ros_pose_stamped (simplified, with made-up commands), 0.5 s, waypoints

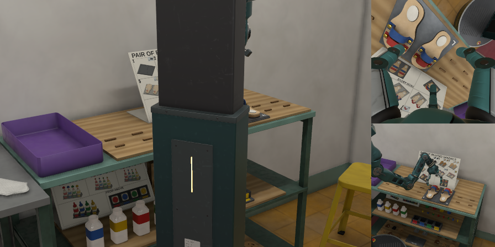R 526 173 174, 0 0 -100, -95 32 0, 125, tips 0 -73 153, 54 31 153, -68 39 152. Base. Camera -1228 -475 636, 86 40 -32, 42 -91 -1
pose: {position: {x: 0.5261, y: 0.1727, z: 0.1736}, orientation: {x: -0.582, y: 0.813, z: 0.000, w: 0.001}}
gripper: {position: 0.1253}
thumb: {thumb_x: 0.0000, thumb_y: -0.0727, thumb_z: 0.1525}
index: {index_x: 0.0536, index_y: 0.0310, index_z: 0.1527}
middle: {middle_x: -0.0678, middle_y: 0.0392, middle_z: 0.1523}
base: {forward: 0.0000, left: 0.0000, turn_left: 0.000}

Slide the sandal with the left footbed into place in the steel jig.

pose: {position: {x: 0.5892, y: 0.1234, z: 0.1740}, orientation: {x: -0.582, y: 0.813, z: 0.000, w: 0.001}}
gripper: {position: 0.1256}
index: {index_x: 0.0537, index_y: 0.0307, index_z: 0.1528}
middle: {middle_x: -0.0675, middle_y: 0.0388, middle_z: 0.1528}
